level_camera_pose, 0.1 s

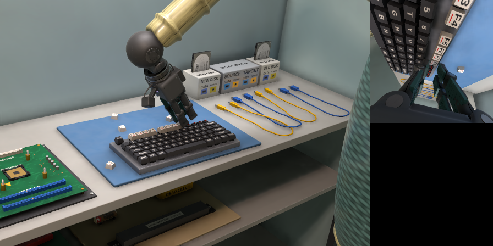R 41 551 1208, 45 83 32, -58 0 81, 21. Base. Camera 616, 4 43 90, 100 -8 0
R510638552545583532442500581021 B500500500

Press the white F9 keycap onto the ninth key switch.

R508634549546584529447500585021
